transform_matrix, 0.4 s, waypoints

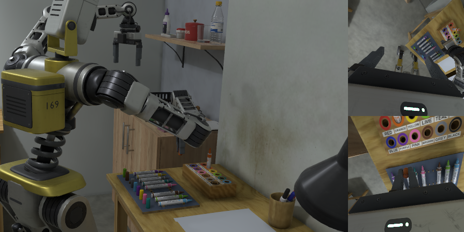R 493 -162 884, 7 -4 -100, -53 -85 0, 14. L 487 129 1200, 0 0 -100, 0 -100 0, 110. Base. Camera -841 -1046 1400, 80 55 -23, 58 -81 6
right matrix: 0.843 -0.534 0.069 0.493 -0.532 -0.846 -0.040 -0.162 0.079 -0.003 -0.997 0.884; gripper: 0.014
left matrix: 1.000 0.001 0.001 0.487 0.001 -1.000 0.000 0.129 0.001 0.000 -1.000 1.200; gripper: 0.110
base: 0.000 0.000 0.000

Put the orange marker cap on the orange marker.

right matrix: 0.842 -0.534 0.075 0.579 -0.532 -0.846 -0.041 -0.221 0.085 -0.005 -0.996 0.912; gripper: 0.000
